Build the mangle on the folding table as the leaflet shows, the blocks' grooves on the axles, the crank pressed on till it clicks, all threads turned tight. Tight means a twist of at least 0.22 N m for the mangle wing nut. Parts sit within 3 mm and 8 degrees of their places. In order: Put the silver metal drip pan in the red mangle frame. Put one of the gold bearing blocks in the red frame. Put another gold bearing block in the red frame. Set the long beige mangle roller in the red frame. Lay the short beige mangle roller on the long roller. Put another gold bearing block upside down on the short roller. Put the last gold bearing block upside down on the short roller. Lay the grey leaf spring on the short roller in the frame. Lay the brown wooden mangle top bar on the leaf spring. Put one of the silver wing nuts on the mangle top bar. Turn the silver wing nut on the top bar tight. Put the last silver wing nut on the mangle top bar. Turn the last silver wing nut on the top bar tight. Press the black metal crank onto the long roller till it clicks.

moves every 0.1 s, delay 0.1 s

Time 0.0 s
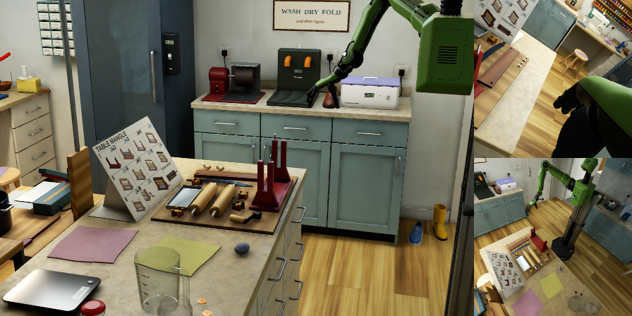C520 R585649824500600500406500533096t515488623i521606624m504606625r487607622e643537825

hold
Rt507504501i500503499m500501500
Rt537527501i501509496m500509499r500504499
Rt558557487i503525486m500522495r499513495
Rt552583467i505531479m500539482r497528485
Rt513589453i505531475m500536479r495531480
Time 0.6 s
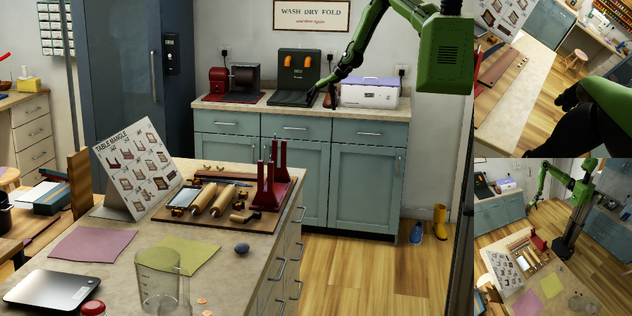C520 R585649824500600500406500533083t562523620i523620617m504621623r487615619e643537825

Rt487564462
Ri501503496m501507493r498509492
Rt488510495i498495505m501499501r500503497
Rt495494506i493472522m500477515r500490508
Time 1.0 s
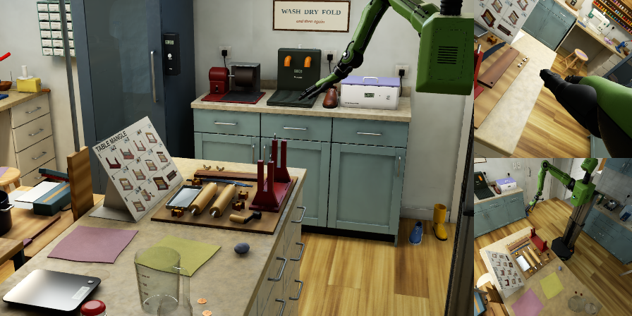C520 R585649824500600500406500533031t562600576i526641600m504651604r483642601e643537825

Rt491479512i491442527m499424516r502451520
Rt482465511i493423518m501403485r506410500
Rt470456500i497439506m502420458r507412462
Rt472463495r505447447
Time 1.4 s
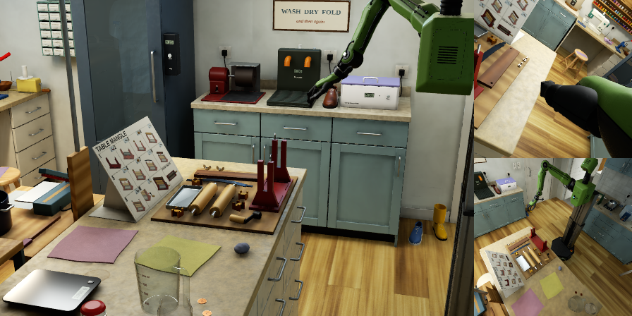C520 R585649824500600500406500533000t547576588i516574629m503563611r487572616e643537825

Rt482478495i500489498r502485463
Rt490489497i500496499m500498493
Rt496498497i500496499m500500495r500500496
Rt498498498 B501500502
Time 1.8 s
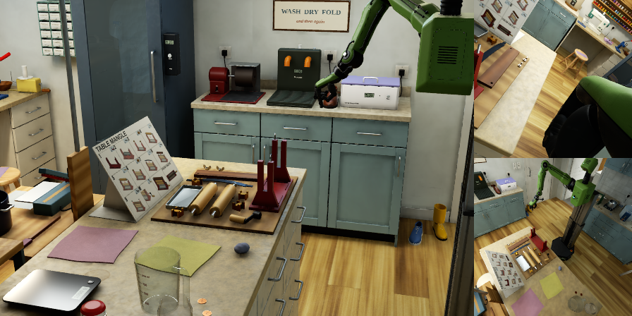C520 R585649824500600500406500533000t523546583i517553626m506543578r490540568e643537825

Rt498498498i500497499 B503500509
Ri500497499 B505500518
B508500528
R497500499i500499500 B510500537
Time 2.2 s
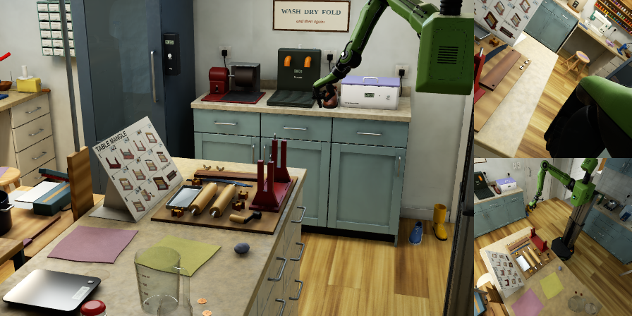C520 R580649822500600500405500530000t521544581i517549625m506544575r490540566e636537824

B513501546
B515501553
B518501559
B519501565
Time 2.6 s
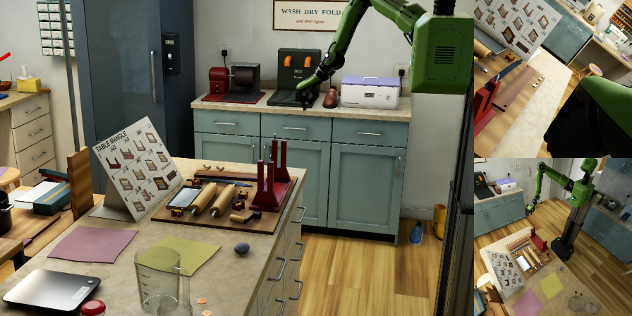C520 R559649809500600500401500516000t521544581i517547624m506544575r490540566e612537818

R499500499 B521501571
R499500498 B522502576
B523502580
B524502582
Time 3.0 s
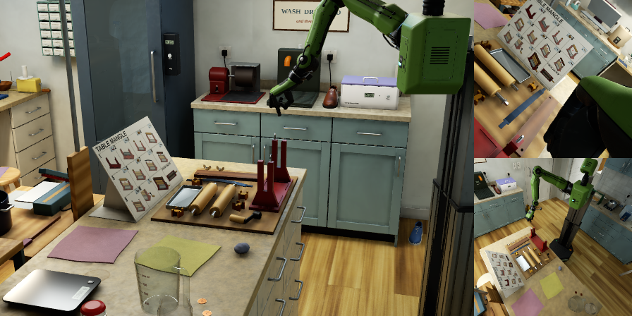C520 R530649784500600500400500495000t521544581i517547624m506544575r490540566e579537803

B525502583
B525502584
B524502584
B524502582
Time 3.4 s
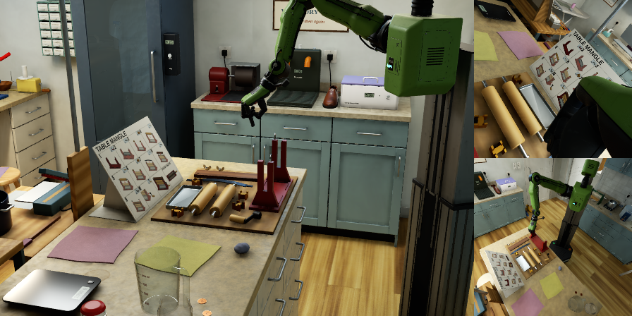C520 R505649748500600500404500471000t521544581i517547624m506544575r490540566e548537779

B523502580
B522502576
B521502571
B520502565
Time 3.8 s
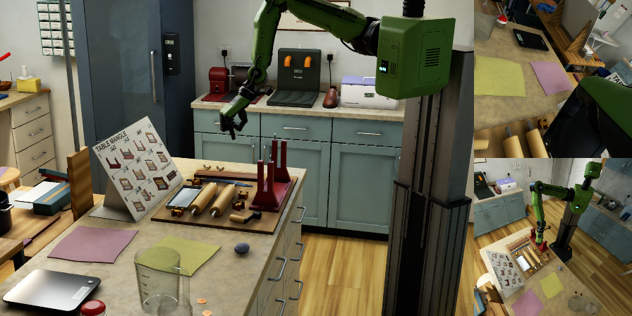C520 R490649709500600500414500449000t521544581i517547624m506544575r490540566e525537750

B518501560
B515501553
R501499501 B513501546
R501499502 B511501538
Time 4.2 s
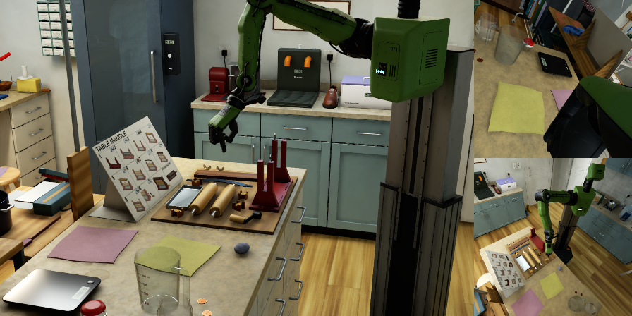C520 R485649680500600500424500435000t521544581i517547624m506544575r490540566e513537727

B508501529
B506501520
B503501511
R501500502 B501501509
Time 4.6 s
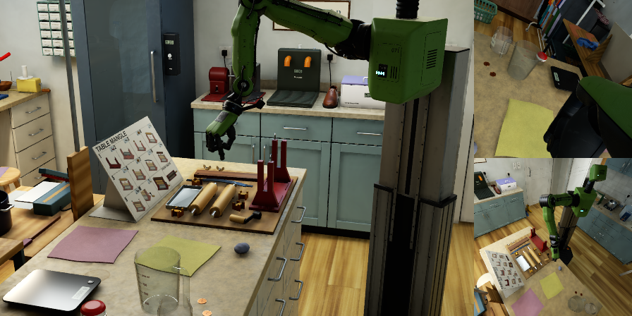C520 R484649666500600500429500430000t521544581i517547624m506544575r490540566e509537718

B500501517
R501499501 B500501529
B500501531
R500500497 B500501520
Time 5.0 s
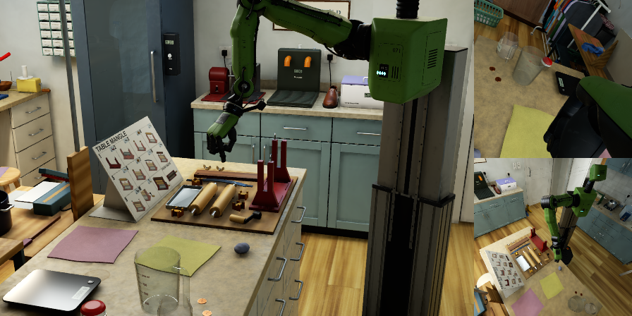C520 R486649659500600500433500426000t521544581i517547624m506544575r490540566e508537711

R500500499
R500500502
hold
hold
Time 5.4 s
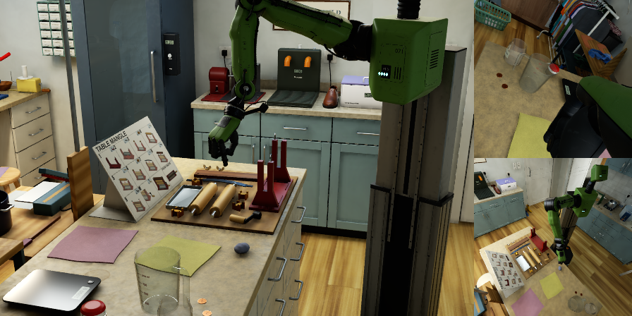C520 R487649655500600500435500424000t521544581i517547624m506544575r490540566e508537709

hold
hold
R500501499 B500500500
R500506501e500507500
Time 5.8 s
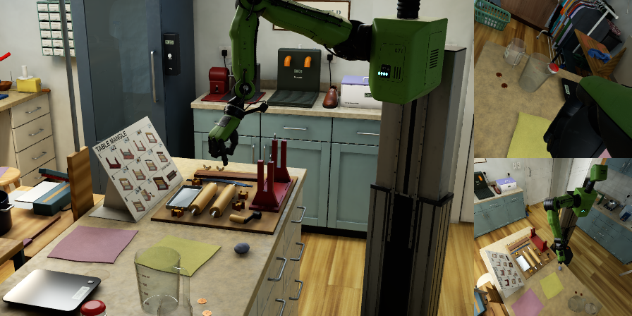C520 R487649655500600500435500424000t521544581i517547624m506544575r490540566e508537709

R500515501e500515500
R500523500e500522498
R500528499e500524494
R500529499e500524493
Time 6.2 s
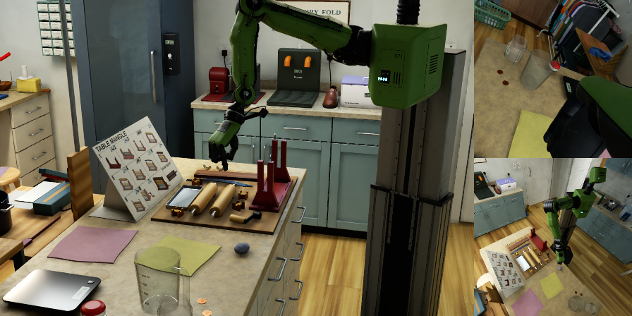C520 R487656655500600500435500424000t521544581i517547624m506544575r490540566e508545708

R500527499e500524495
R500524500e500523498
R500520500e500521504
R500512500e501516507
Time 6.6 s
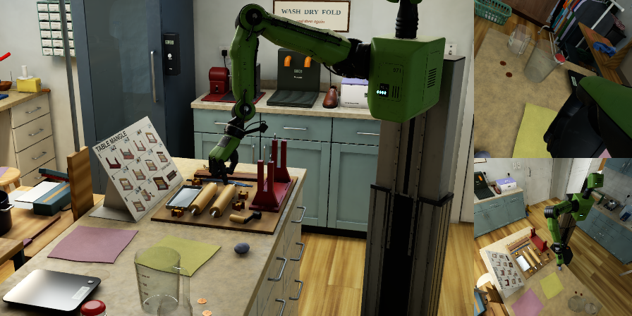C520 R487667655500600501434501425000t521544581i517547624m506544575r490540566e508556708

hold
R501500500
hold
hold
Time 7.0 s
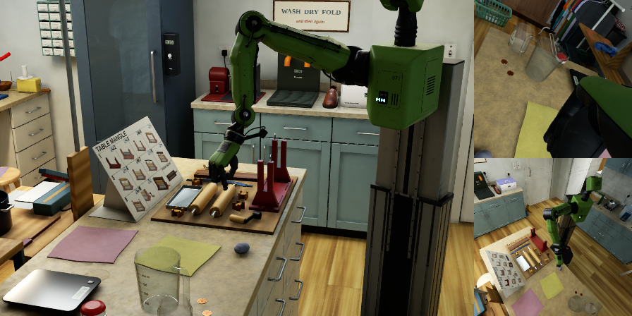C520 R487669655500600500435500424000t521544581i517547624m506544575r490540566e508557709

hold
R488498504498503502500
R476496509496506503500
R464495517494510505500
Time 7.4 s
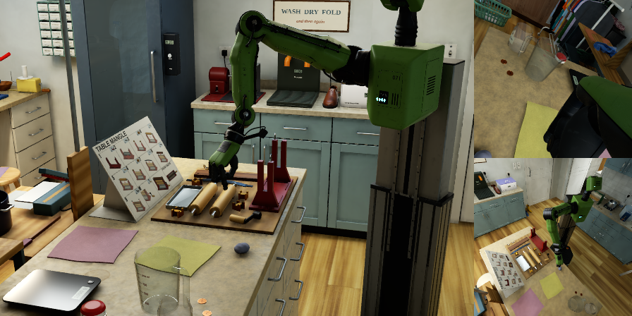C520 R484669656498600498433498426000t521544581i517547624m506544575r490540566e507558713

R457494523493512506500
R455495529493514507500
R456496532494514507500
R459499536495515506500
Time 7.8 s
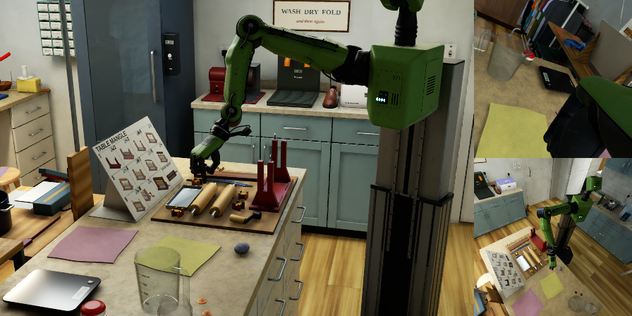C520 R466667666489599490421485440000t521544581i517547624m506544575r490540566e508565728

R462500539495515505500
R465502543495515505500
R468505546496515505500
R473508548497515505500
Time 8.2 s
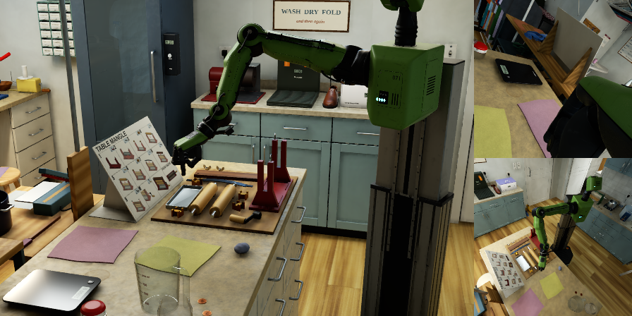C520 R450667683479597486412476460000t521544581i517547624m506544575r490540566e511575743

R477510548498515504500
R481513549498515503500
R484514550498515503500
R489517551498515502500
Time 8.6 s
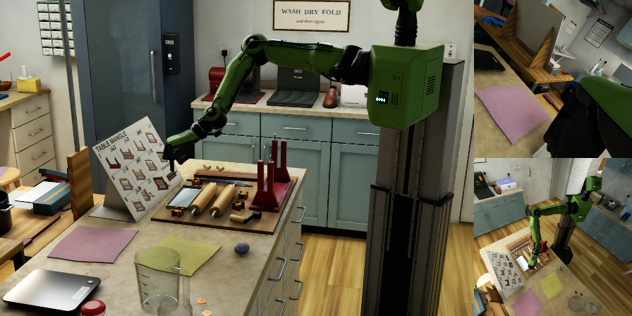C520 R440672704472595488406470481000t521544581i517547624m506544575r490540566e516585754

R493520551499514501500
R497522550499514501500
R501523549499514500500
R505526548500514499500
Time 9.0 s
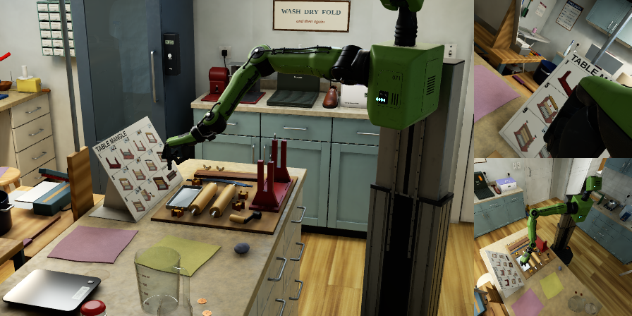C520 R437680726469595492405469501000t521544581i517547624m506544575r490540566e522596763

R508527546500513499500
R510526540500512499500
R511523534500510499500
R510518526500507499500
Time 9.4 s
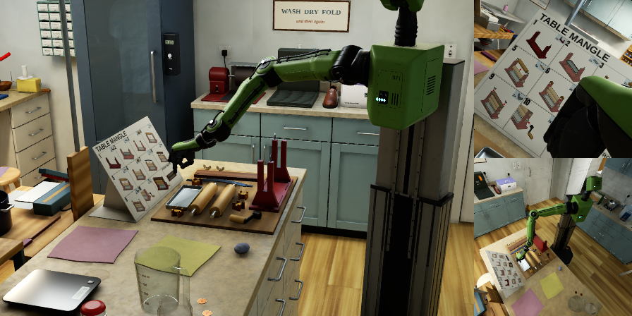C520 R441692745469595497406470519000t521544581i517547624m506544575r490540566e529607768

R508513518501505499500
R505507509
R502502503500501500500
hold
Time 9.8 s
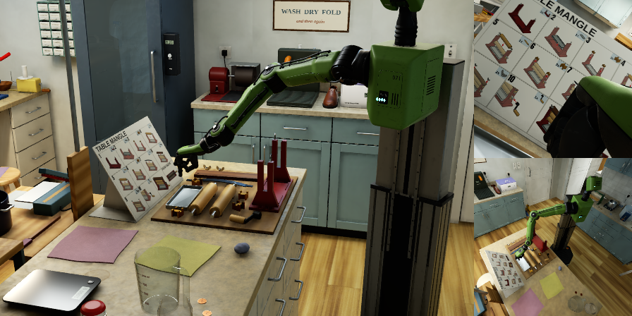C520 R443696751471596500407472524000t521544581i517547624m506544575r490540566e532610769

hold
R498502501500498500500
R495506502500496500500
R493510503500493500500
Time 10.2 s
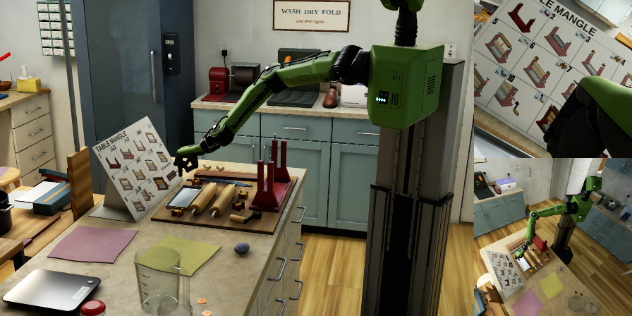C520 R443697752471596499407472523000t521544581i517547624m506544575r490540566e533612769

R492513501500491500500
R493516499499490501500
R495518496499490501500
R496517493499490502500
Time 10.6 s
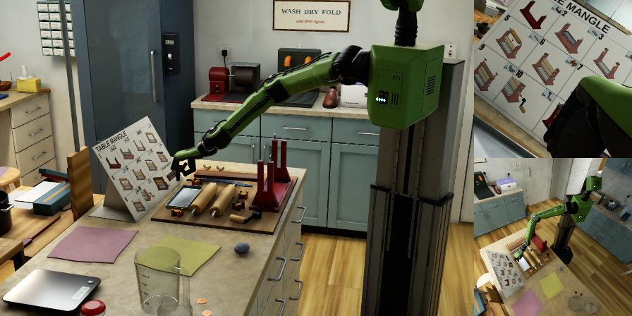C520 R440703752471596495405472511000t521544581i517547624m506544575r490540566e536623766

R497515492499492502500
R499512492500494502500
R499509493500495502500
hold
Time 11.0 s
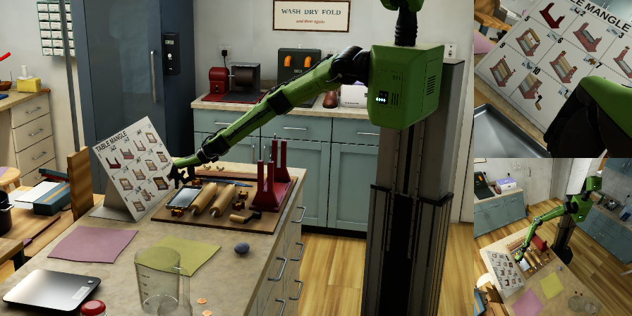C520 R439709749470595491405469500000t521544581i517547624m506544575r490540566e537631762

R500501499
hold
hold
R501505500
R501511500
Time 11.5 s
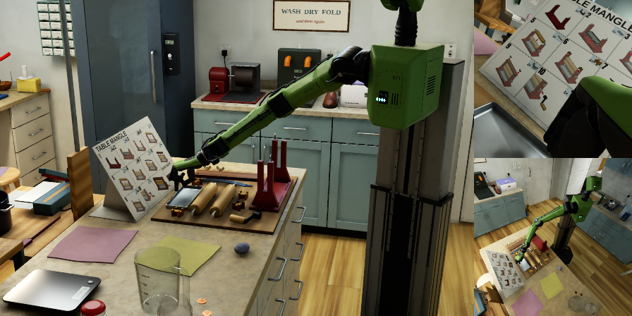C520 R439710748469595490405469499000t521544581i517547624m506544575r490540566e537632761

R502513500
R501511500500500501500
R498508500500501501500
R495506500500503501500
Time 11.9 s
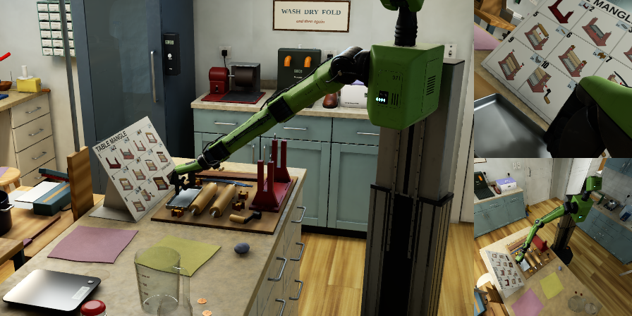C520 R440715748468594490405468499000t521544581i517547624m506544575r490540566e538637757

R492502501500504501500
R491501502500504501500
R491500502500504501500
R492499502500504501500i500503501
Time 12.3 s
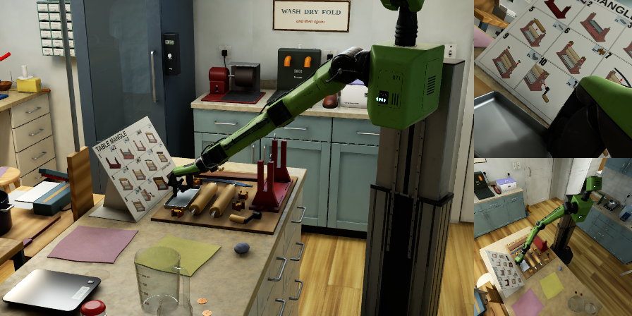C520 R436716749466594492406466504000t521544581i517546624m506544575r490540566e536639752

R497496501501501500500
R502494500501499500500
R503490500500498500500
R502488500499498500500i499501500
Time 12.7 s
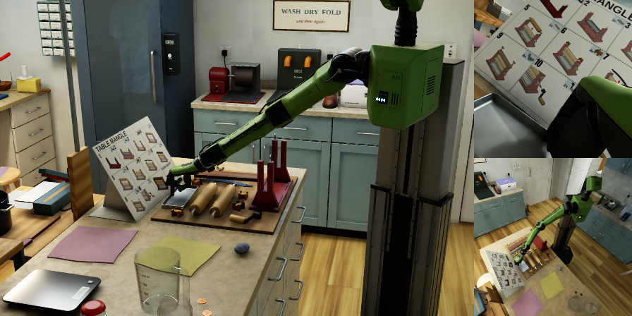C520 R436714749466594493406466505000t521544581i518548624m506544575r490540566e536637754

R501487499
R500488499500499500500
R501492499
Ri500502501
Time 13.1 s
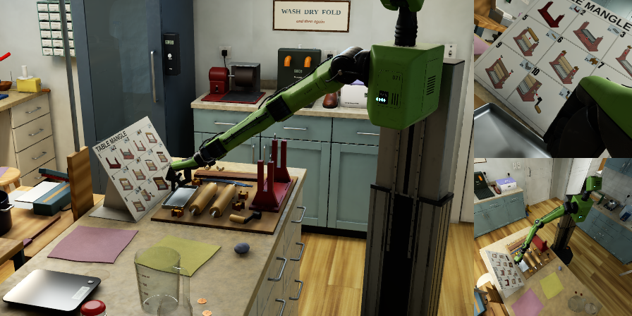C520 R436709749466594492406467504000t521544581i518546624m506544575r490540566e536633759

R501500500500500500500
hold
R500499500
R501494500
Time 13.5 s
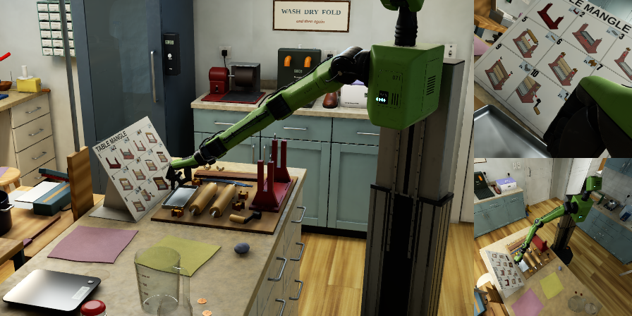C520 R436709749467594492406467503000t521544580i518548625m506544575r490540566e536633759

R502489500500500499500
R502487501
R503487501500500499500
R502488500500500499500
